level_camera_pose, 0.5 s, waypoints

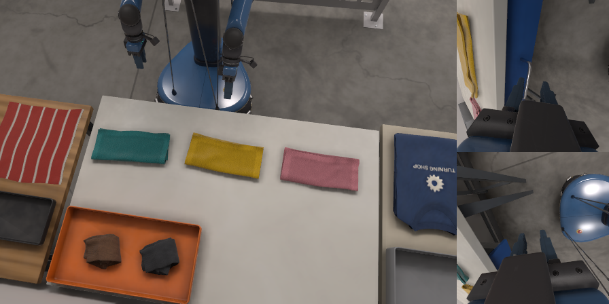R -382 1208 800, -4 96 -27, 14 27 95, 30. L -17 1227 660, -10 77 -63, 11 64 76, 36. Base. Camera 2039, -1 95 32, 100 1 0
R405802450496596473514527595030 L496807415490577437511564576036 B500500500

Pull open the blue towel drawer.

L498807413491574434510567574036
